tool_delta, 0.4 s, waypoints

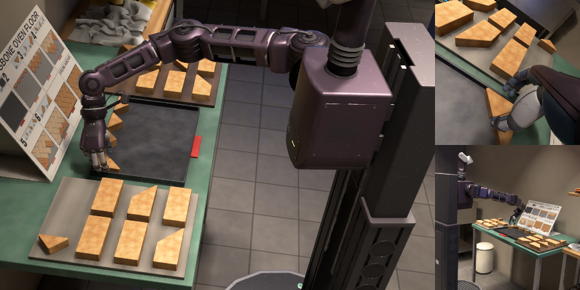R -200 1032 1109, 21 97 13, -10 16 -98, 44, tips 13 11 105, 20 67 105, 5 67 106, -8 34 55, -18 33 48. Base. Camera 1876, 5 65 76, 100 -8 0

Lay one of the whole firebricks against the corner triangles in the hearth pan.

R510524466484485520523t500489500i500512500m500512500r500499501l500500501 B500500500
